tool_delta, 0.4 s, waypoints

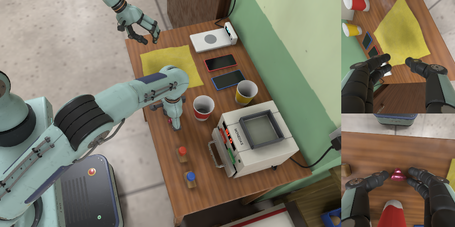R 12 996 483, 0 100 0, -28 0 96, 49, tips 0 -36 176, 15 35 178, -15 35 178. L -85 888 812, 56 82 -13, -80 57 19, 36, tips 0 30 177, 15 -29 178, -15 -29 178. Camera 1878, 1 89 45, 100 -1 0

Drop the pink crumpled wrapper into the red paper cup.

R500500500500500500486t500508500i500492500m500493500 L500500500500500500501t500500500i500500500m500500500
